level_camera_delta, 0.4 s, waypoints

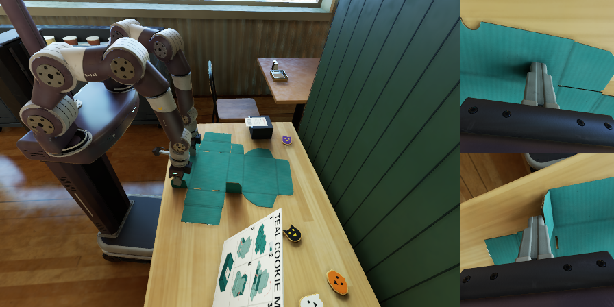R -187 690 549, -18 98 1, 9 1 100, 0. L -158 750 777, 1 100 -1, 9 0 100, 0. Base. Camera 1545, 2 69 72, 100 -3 0

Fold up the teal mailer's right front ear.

R505522556501500500501 L500504500500500500501 B500500500
